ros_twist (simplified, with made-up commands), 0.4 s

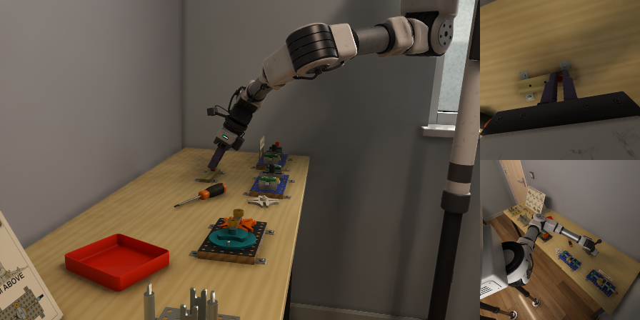R 775 113 30, 44 13 -89, 26 -97 -1, 12. Base. Camera 108 1233 350, 45 -87 -23, -89 -46 3

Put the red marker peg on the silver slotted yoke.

twist: {linear: {x: -0.006, y: -0.003, z: 0.047}, angular: {x: 0.00, y: 0.00, z: 0.00}}
gripper: {position: 0.000}
cmd_vel: {linear: {x: 0.000, y: 0.000}, angular: {z: 0.000}}
